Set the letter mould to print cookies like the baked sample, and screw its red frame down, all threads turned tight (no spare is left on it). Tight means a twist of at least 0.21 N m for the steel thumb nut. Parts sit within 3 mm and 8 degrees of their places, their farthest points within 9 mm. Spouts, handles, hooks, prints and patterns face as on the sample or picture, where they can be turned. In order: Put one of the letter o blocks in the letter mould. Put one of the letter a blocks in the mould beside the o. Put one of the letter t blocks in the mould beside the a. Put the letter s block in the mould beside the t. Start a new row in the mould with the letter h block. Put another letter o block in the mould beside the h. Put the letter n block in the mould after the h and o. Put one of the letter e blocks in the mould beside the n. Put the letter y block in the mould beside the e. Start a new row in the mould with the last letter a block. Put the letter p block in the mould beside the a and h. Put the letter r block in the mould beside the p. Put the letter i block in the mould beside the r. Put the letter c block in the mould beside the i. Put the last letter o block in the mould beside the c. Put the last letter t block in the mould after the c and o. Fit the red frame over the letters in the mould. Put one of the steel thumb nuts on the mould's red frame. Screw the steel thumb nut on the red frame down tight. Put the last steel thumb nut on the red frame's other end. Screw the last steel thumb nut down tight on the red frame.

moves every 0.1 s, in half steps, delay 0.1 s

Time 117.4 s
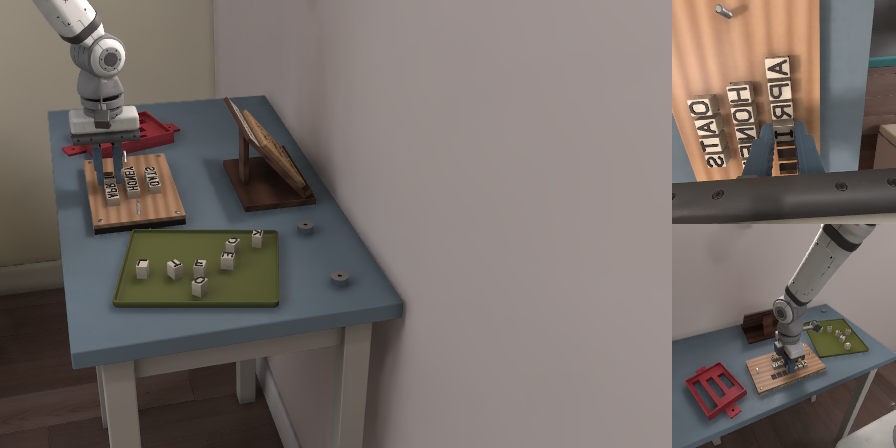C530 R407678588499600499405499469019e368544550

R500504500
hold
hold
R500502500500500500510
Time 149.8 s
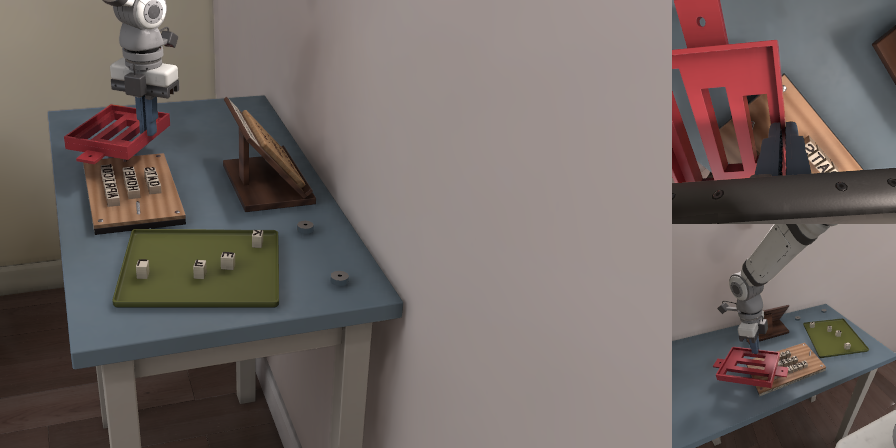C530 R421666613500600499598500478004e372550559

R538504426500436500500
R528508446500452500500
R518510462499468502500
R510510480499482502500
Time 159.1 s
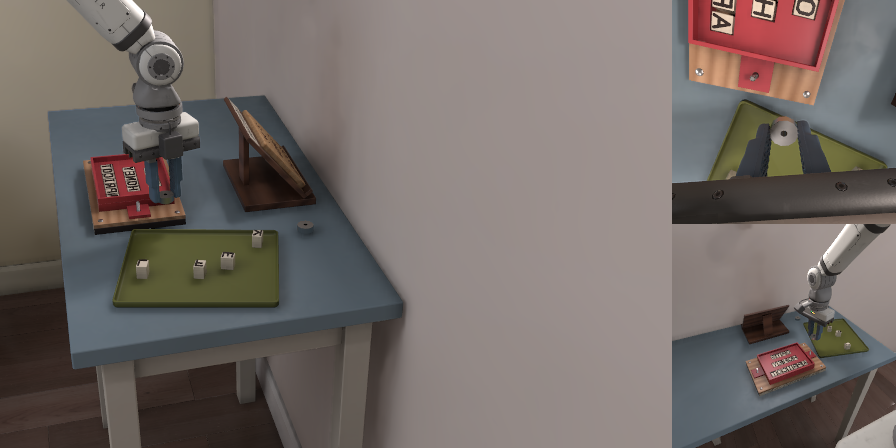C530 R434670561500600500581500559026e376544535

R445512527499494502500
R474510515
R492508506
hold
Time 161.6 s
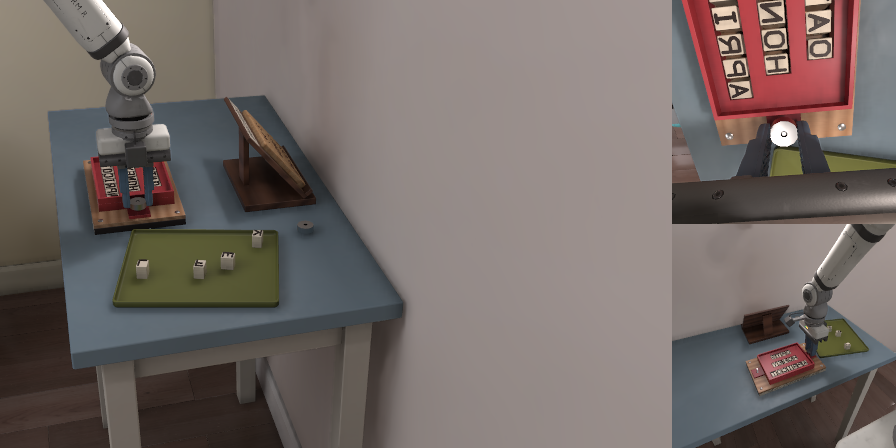C530 R424676566499600500595501530025e374544539

R501502498500538500510
R500502500500522500506
hold
hold
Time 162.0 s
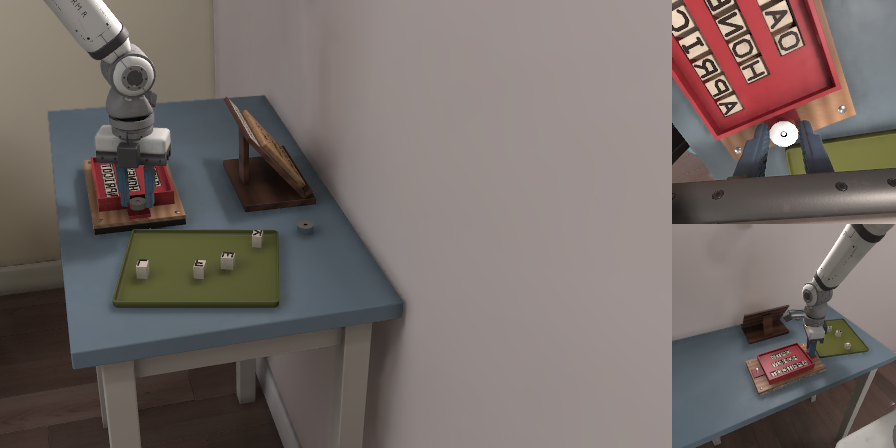C530 R424677566499600500600501497034e374544539

hold
hold
R501498498
R500492500
R500486500500496500500
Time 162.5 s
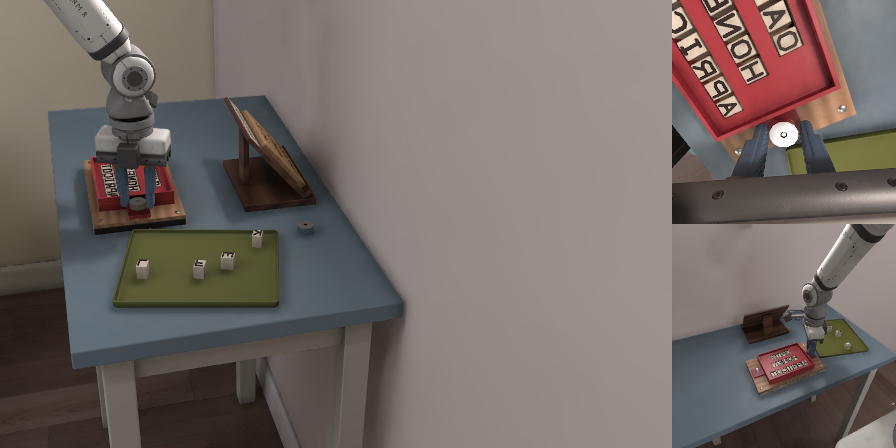C530 R424677566499600500600501497031e374544539

R500486500500478500500
R500490500500456500479
R500496500500430500500
R500498500500410500500
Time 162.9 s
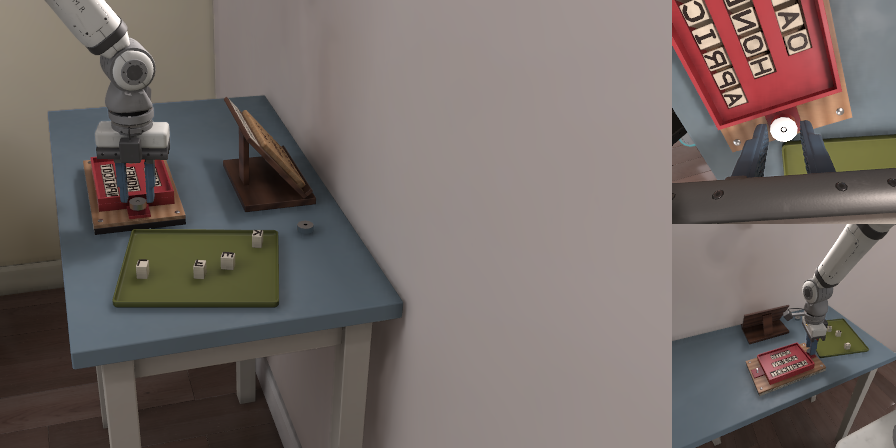C530 R424674566499600500599501513029e372543538

R498500499500402500500
R500500500500400500500
R500500500500400500500
R500500500500400500500
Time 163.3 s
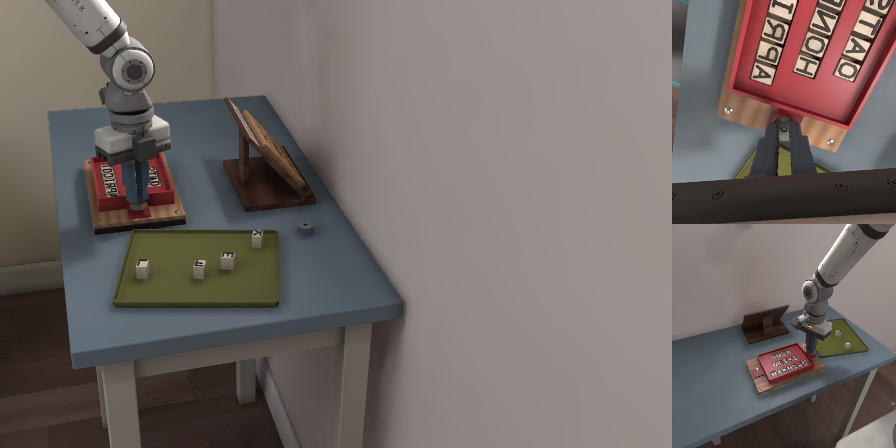C530 R424674566499600499574501567010e372543538

R500500500500402500500
R500500500500404500500
R500500500500418500500
R500500500500440500500
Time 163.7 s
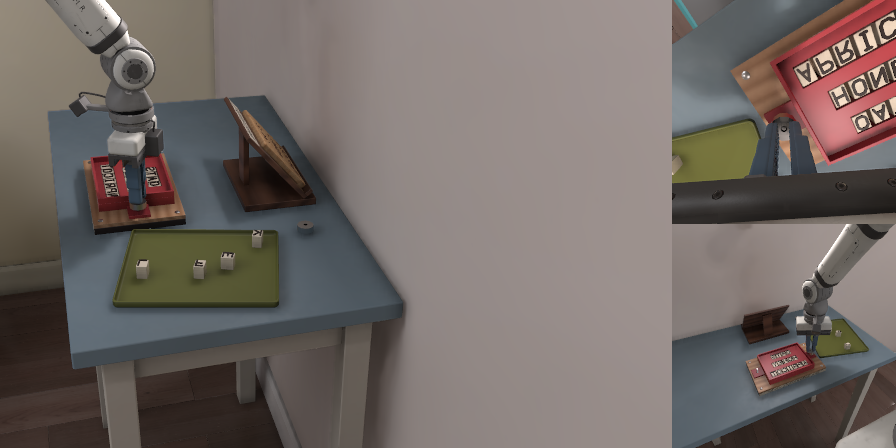C530 R424674566499600499502501600010e372543538

R500500500500466500500
hold
hold
hold
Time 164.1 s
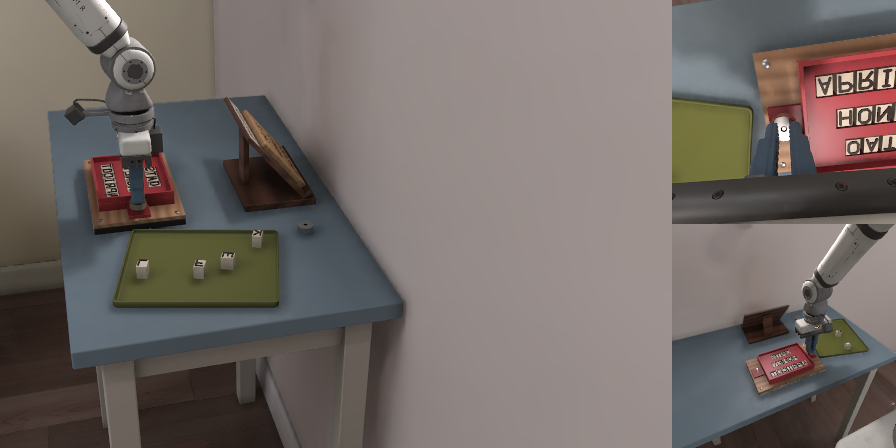C530 R424674566499600499473501596010e372543539

R498510499500528500500
R500520500500558500500
R500516500500588500500
R500516500500610500500
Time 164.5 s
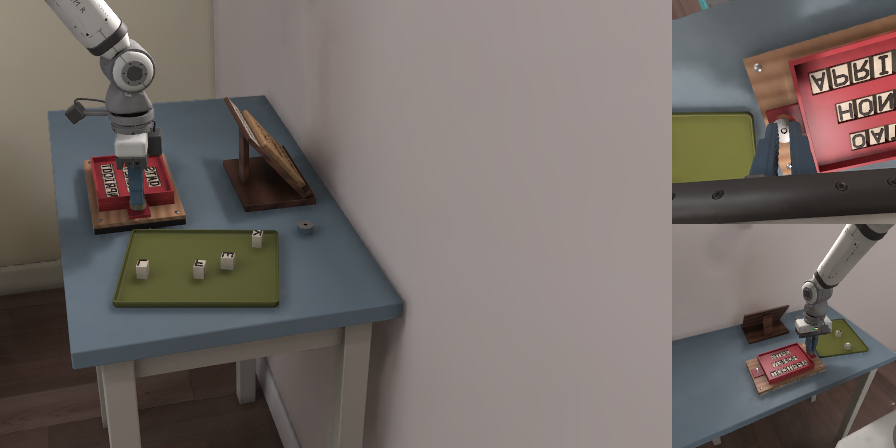C530 R424675566500600499493501600010e373543539

R500516500500620500500
R500516500500622500500
R500516500500622500500
R500516500500622500500
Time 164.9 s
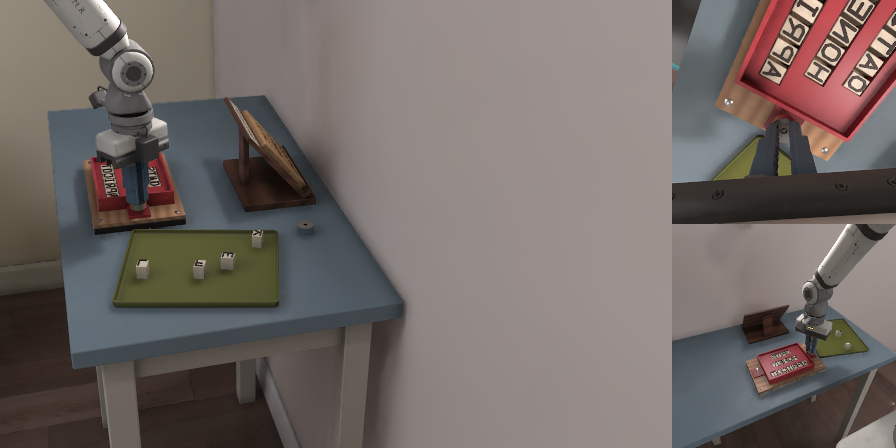C530 R424675566500600500569500572010e373543539

R500516500500622500500
R500516500500622500500
R500516500500622500500
R500516500500624500500
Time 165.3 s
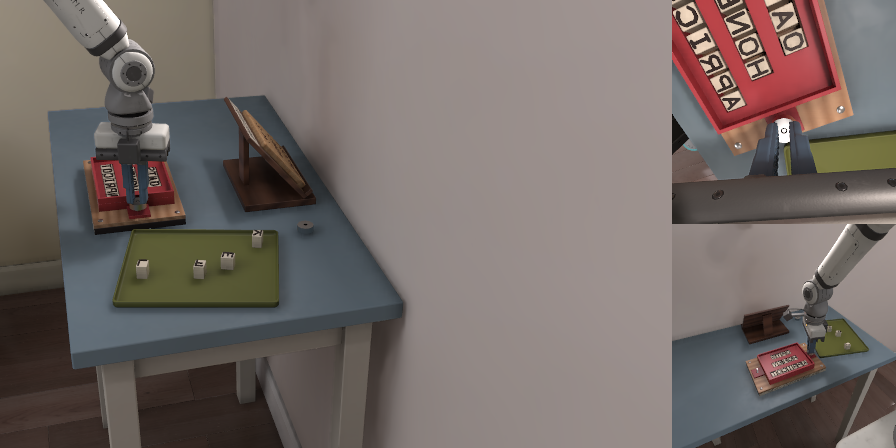C530 R424675566500600500600500492010e373543539

R500516500500624500500
R500516500500622500500
R500516500500622500500
R500516500500622500500
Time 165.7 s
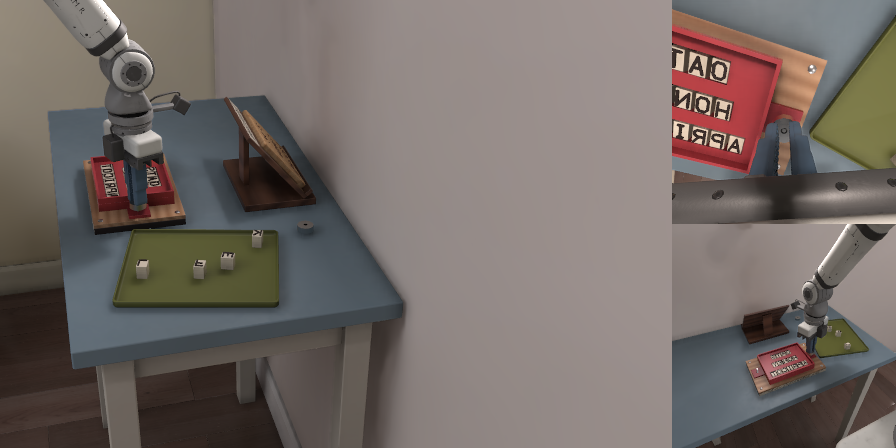C530 R424675566500600500565500424010e373543539

R500516500500622500500
R500516500500622500500
R500516500500622500500
R500516500500622500500
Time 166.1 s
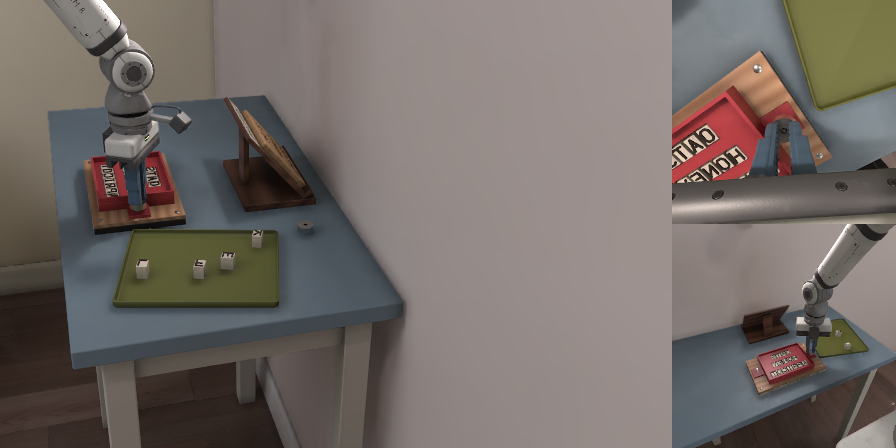C530 R424675566500600499471499404010e373543539

R500516500500622500500
R500516500500622500500
R500516500500622500500
R500516500500624500500
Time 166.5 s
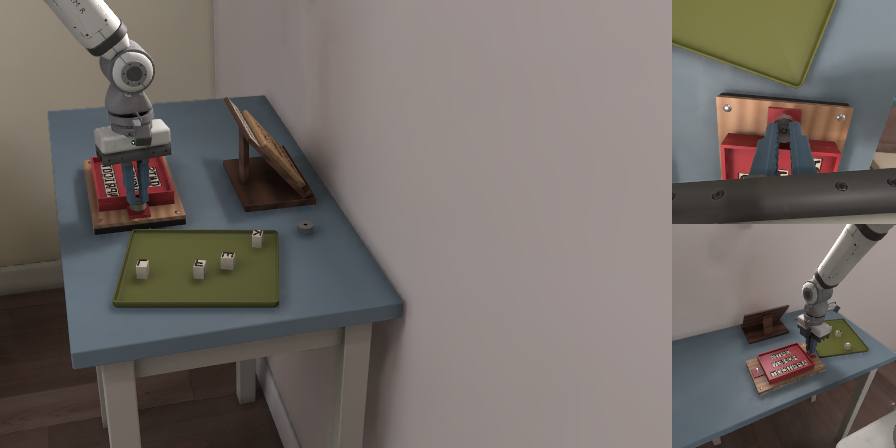C530 R424675566500600499412499453010e373543539

R500516500500624500500
R500516500500618500500
R500510500500600500500
R500506500500572500500
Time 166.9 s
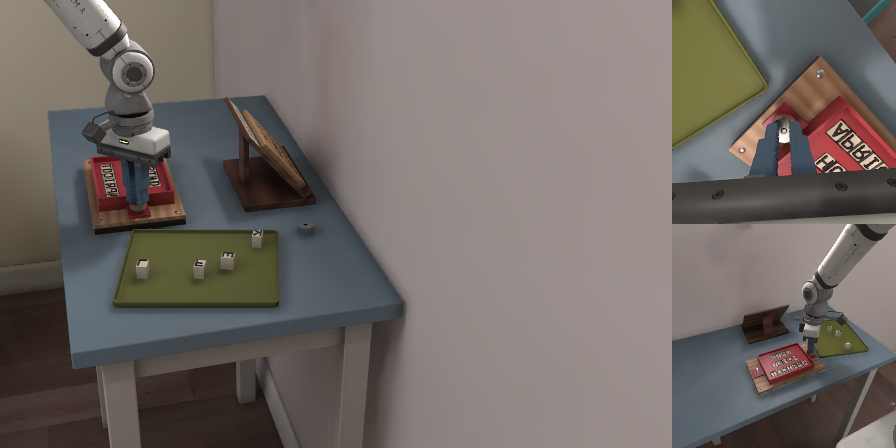C530 R424675566500600500412500548010e373543539

R500500500500516500500
R500496500500460500500
R500496500500416500500
R500498500500392500500
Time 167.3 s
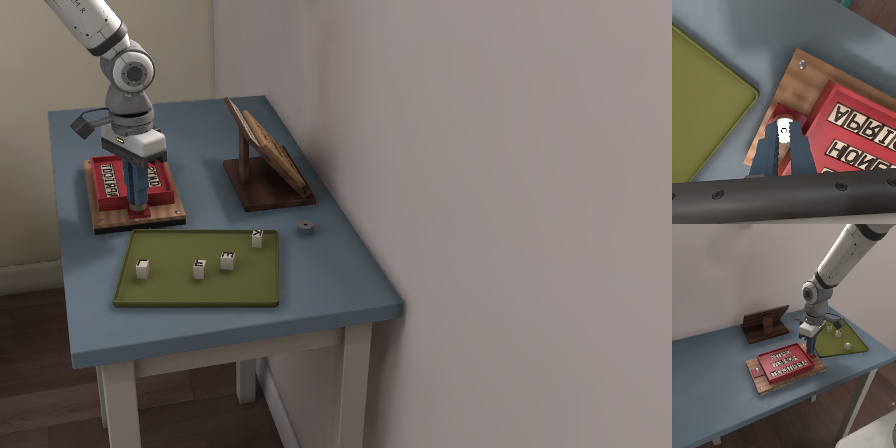C530 R424675566499600499425500566010e373543539

R500500500500382500500
R500500500500378500500
R500500500500378500500
R500500500500380500500
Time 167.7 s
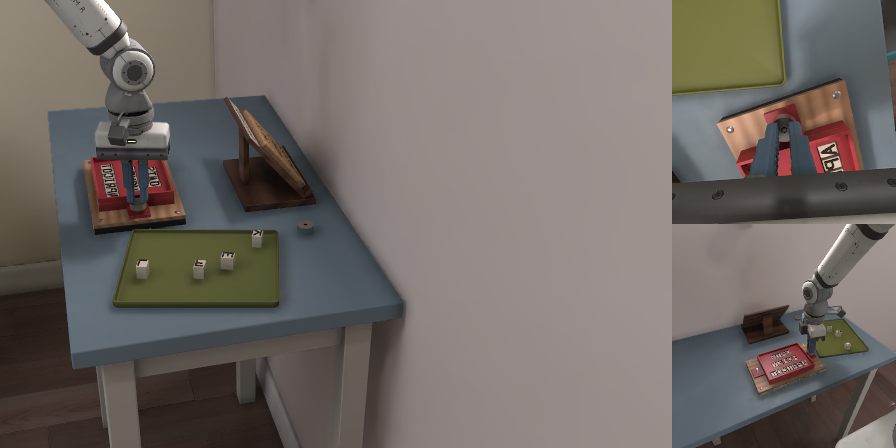C530 R424674566500600499402499482010e373543539

R500500500500380500500
R500500500500378500500
R500500500500378500500
R500500500500380500500
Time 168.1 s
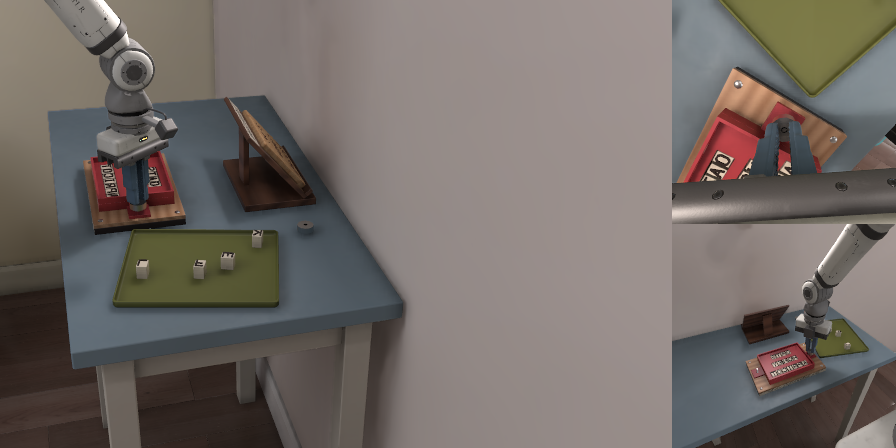C530 R424674566500600499452499412010e372543539

R500500500500380500500
R500500500500378500500
R500500500500378500500
R500500500500380500500
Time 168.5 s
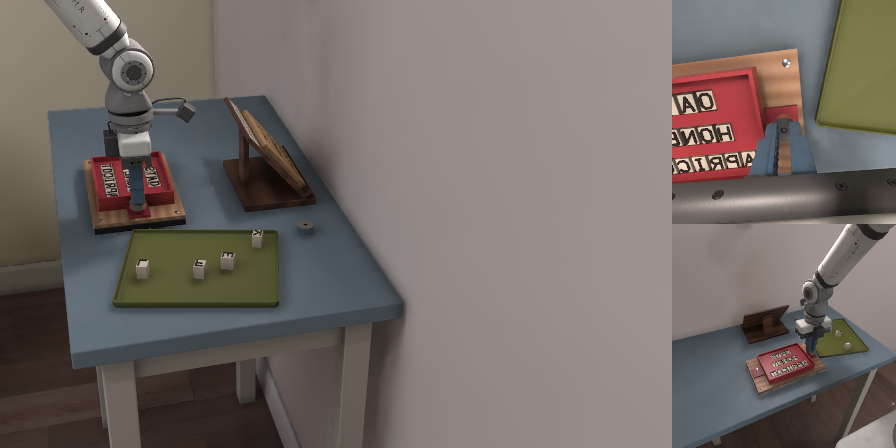C530 R424674566500600500538500408010e373543538

R498500499498380499500
R498500499498378499500
R500500500500378500500
R500500500500380500500
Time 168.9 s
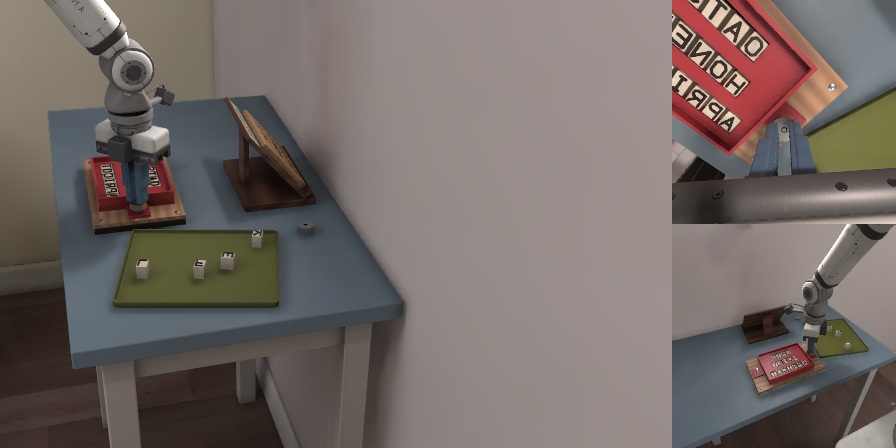C530 R424674566500600499596500472010e372543539

R500500500500380500500
R500500500500378500500
R500500500500378500500
R500500500500380500500
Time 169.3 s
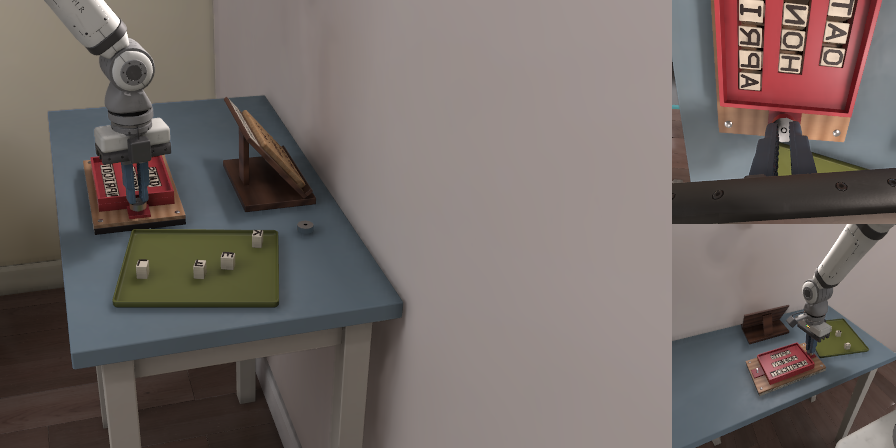C530 R424674566500600500582501557010e373543539

R500500500500380500500
R500500500500382500500
R501504498500402500500
R500506500500426500500
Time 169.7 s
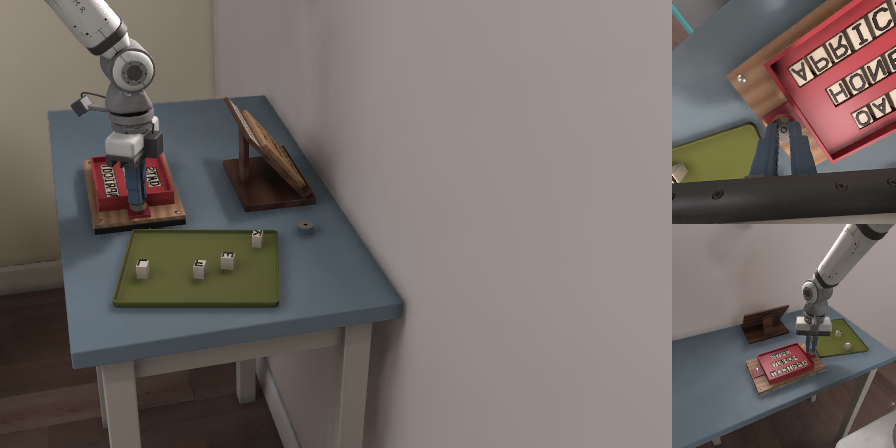C530 R424675566499600500519501598010e373543539

R500504500500458500500
hold
hold
hold
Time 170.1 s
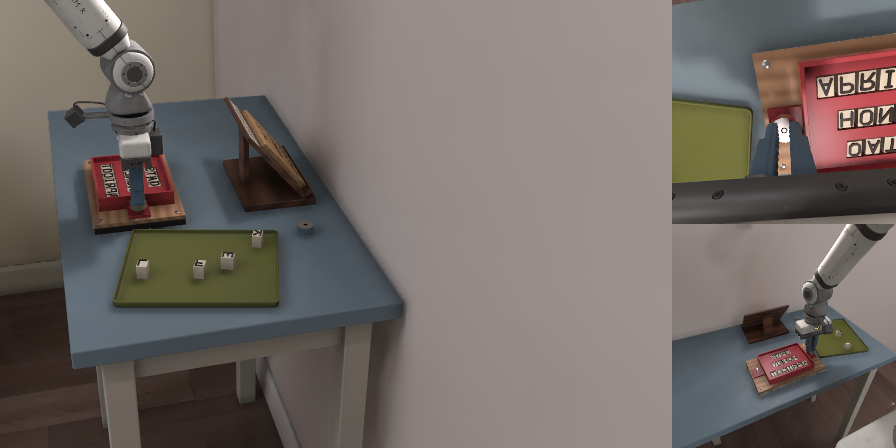C530 R424675566500600499473500596010e373543539

R500510500500528500500
R500516500500560500500
R500516500500590500500
R500516500500610500500
